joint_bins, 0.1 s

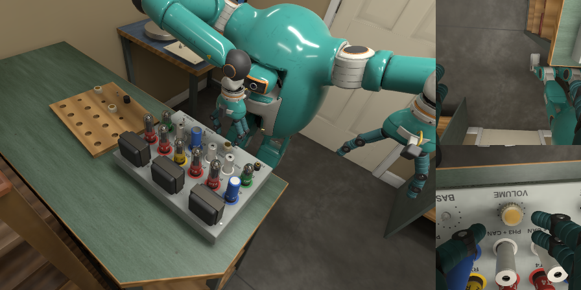R joints 119 36 -89 111 106 -71 6, 341 35 117, -2 4 -100, 1 100 4, 48, tips 0 -33 145, 12 32 147, -12 33 147. L joints 101 108 -64 114 -64 104 -56, 342 401 273, 0 0 -100, 0 -100 0, 126, tips 0 75 145, 12 -74 147, -12 -74 147. Torso joints 465. Base. Camera 824 298 650, -59 -35 -73, -61 79 11

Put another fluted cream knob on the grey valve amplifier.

129 139 127 132 133 127 120 100 128 128 128 128 128 128 128 128 128 127 127 127 128 127 127 128 255 128 128 128 128 128 128 128 128 128 129 128 128 128
